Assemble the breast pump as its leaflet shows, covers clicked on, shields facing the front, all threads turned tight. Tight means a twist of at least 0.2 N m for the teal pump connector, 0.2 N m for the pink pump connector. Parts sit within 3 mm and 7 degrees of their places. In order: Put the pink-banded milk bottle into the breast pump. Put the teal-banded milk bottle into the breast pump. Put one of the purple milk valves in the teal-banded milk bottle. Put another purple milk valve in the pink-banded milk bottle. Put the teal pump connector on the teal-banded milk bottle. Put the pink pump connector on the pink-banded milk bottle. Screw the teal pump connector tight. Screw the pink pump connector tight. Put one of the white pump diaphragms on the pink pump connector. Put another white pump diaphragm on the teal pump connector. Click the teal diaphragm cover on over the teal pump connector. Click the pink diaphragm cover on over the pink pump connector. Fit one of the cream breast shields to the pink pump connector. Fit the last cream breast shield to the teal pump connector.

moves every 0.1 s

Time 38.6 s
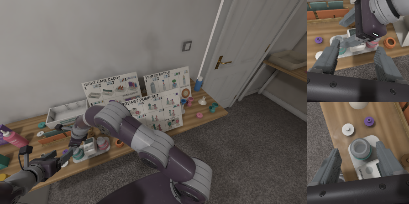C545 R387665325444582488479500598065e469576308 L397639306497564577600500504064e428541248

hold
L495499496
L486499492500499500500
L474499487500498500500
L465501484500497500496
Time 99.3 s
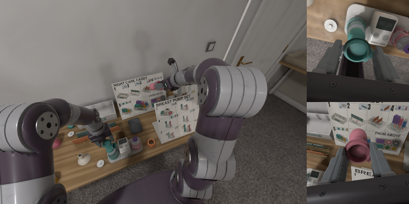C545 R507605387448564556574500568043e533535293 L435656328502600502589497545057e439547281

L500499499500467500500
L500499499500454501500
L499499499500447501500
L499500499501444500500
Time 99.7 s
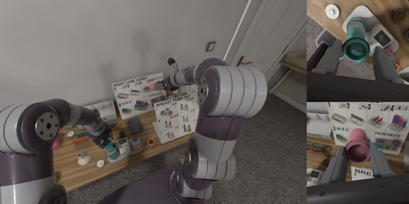C545 R507605387448564556574500568043e533535293 L435656328501600503546497589057e440547280

L499500499501443500500
L500499499500442500500
L500499498499443500500
L500499498500443500500
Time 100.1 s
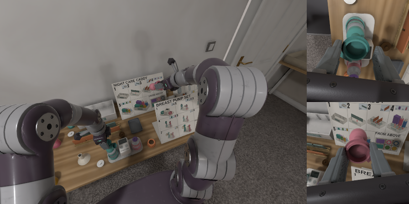C545 R507605387448564556574500568043e533535293 L435656328498600503464497593057e440547280

Re500501500 L499499499500443500500e501498504
L499499499500443500500
L500500498500443500500
L500500498500443500500
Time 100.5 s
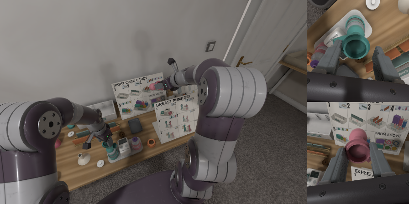C545 R507605387448564556574500568043e533536293 L435656328497600501406497534057e441547281

L500500498500443500500
L500500498500442500500
L500499498500443500500
L500499498500443500500
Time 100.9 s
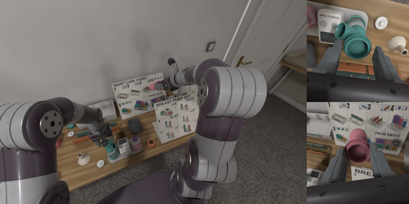C545 R507605387448564556574500568043e533536293 L435656327497600499413497451057e441547282

L500499499500443500500
L500499499500443500500
L501499499500443500500
L501500499500442500500
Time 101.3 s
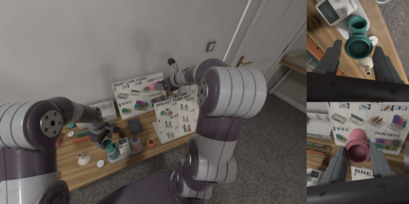C545 R507605387448564556574500568043e533536293 L435656327500600497479497402057e440548283

L500500499500443500500
L500499499501443500500
L500499499501443501500
L500499498500443500500
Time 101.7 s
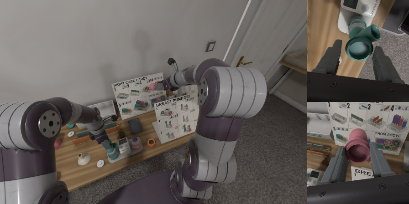C545 R507605387448564556574500568043e533536293 L435656327502600498560498420057e440547282

L501499499500444500500
L500500499500450500500
L500500499500459500460
L500499499500476500460
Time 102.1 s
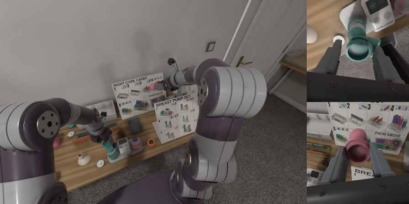C545 R507605387448564556574500568043e533536293 L435657327503600500598497482056e439547282

L500499500500492500460
L500499500500500500490
L500499499500504500490
L500500498501517500490
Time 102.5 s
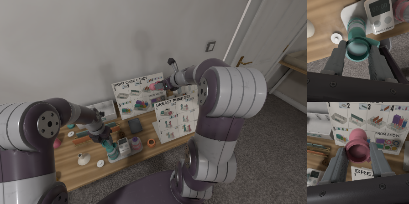C545 R507605387448564556574500568043e533536293 L435657327503600500599497487042e439547282

L500502498501533500500
L499502499500546500500
L499502499500553500500
L499502499500557500500
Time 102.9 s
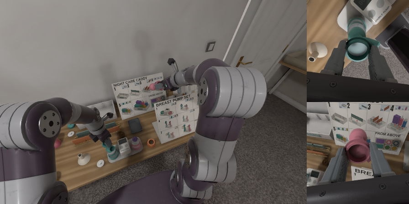C545 R507605387448564556574500568043e533536293 L435657327503600498573497432042e439548283

L499502499501558500500
L498502499501558500500
L498502499501558500500
L498502499501558501500
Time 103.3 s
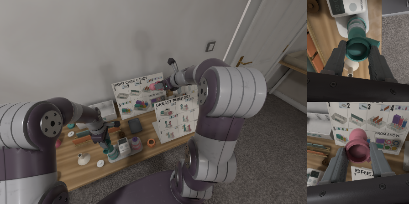C545 R507605387448564556574500568043e533536293 L435657327501600497497497400042e440548283

L499502500501558501500
L499502500500557500500
L499502500500558500500
L498502499500557500500
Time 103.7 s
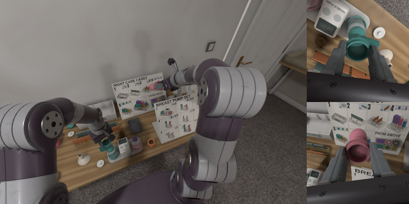C545 R507605387448564556574500568043e533536293 L435657327498600498422497437042e440548282

L499502499500558500500
L499502499500557500500
L499502499500557501500
L499502499500557501500
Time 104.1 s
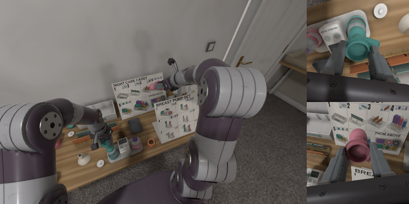C545 R507605387448564556574500568043e533536293 L435657328498600501401498517042e440548282

L498502499500558501500
L498502499500558501500
L499502500501558501500
L499502500501557501500
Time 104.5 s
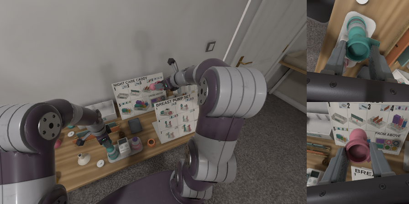C545 R507605387448564556574500568043e533536293 L435657328499600502448498586042e440547281

L499502500501557501500
L499502500501558500500
Re500501500 L500502500501554500500e498498504
L500502500502534500500
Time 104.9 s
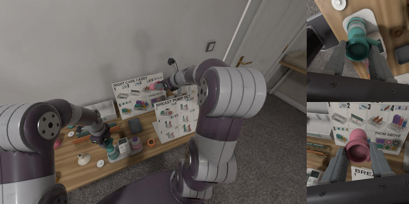C545 R507605387448564556574500568043e533536293 L435658328500600502528498596042e440547282

L500502500501513500500
hold
hold
L500502500501524500500
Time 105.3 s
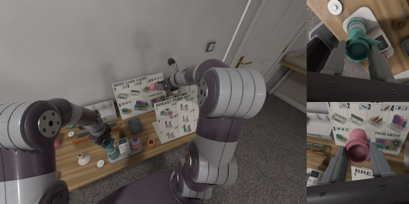C545 R507605387448564556574500568043e533536293 L435658328500600502539498592042e440547282

L500502500501546499500
L500502499501549499500
L500502499501541500500
L500502499501525500500
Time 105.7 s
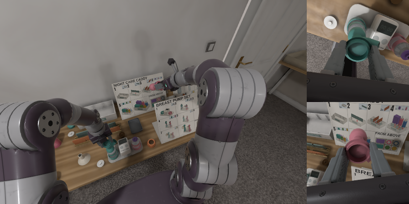C545 R507605387448564556574500568043e533536293 L435658328502600502587497550042e439547282

hold
hold
hold
L500500499
L500499499500500500515
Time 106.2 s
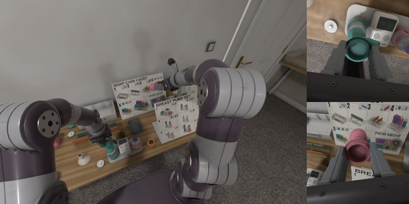C545 R507605387448564556574500568043e533536293 L435658328502600502590497543042e439547282

L500498499
hold
L500499499
L500500499500498500500
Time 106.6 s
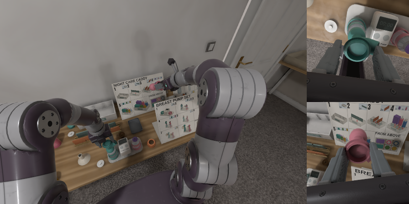C545 R507605387448564556574500568043e533536293 L435657328502600502590497544057e439547282

L500500499500484500500
L500499499500469500500
L500499499500456500500
L499499499500448500500
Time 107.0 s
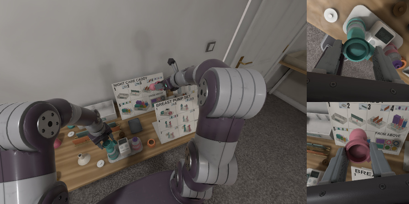C545 R507605387448564556574500568043e533536292 L435658328501600503557497582057e440547282

L499499499500445500500
L500499499500445500500
L500500498500446500500
L499500498500446501500
